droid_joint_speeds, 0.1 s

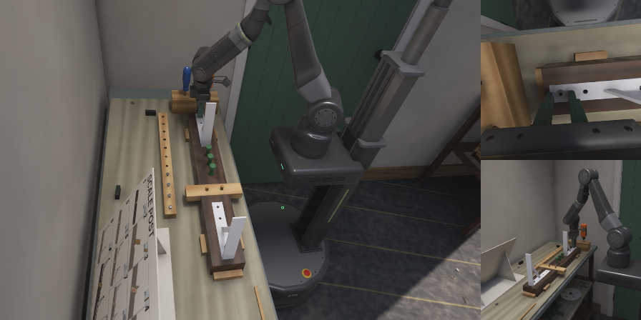R joints 19 41 100 0 39 -19, 450 -203 84, 0 0 -100, 0 100 0, 23. Torso joints 522. Base. Camera 645 829 871, -27 -67 -69, -96 21 17

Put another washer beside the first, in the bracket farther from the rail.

[-0.02, 0.10, -0.36, 0.00, 0.26, 0.02, 0.79, 0.000, 0.000, 0.000, 0.00]
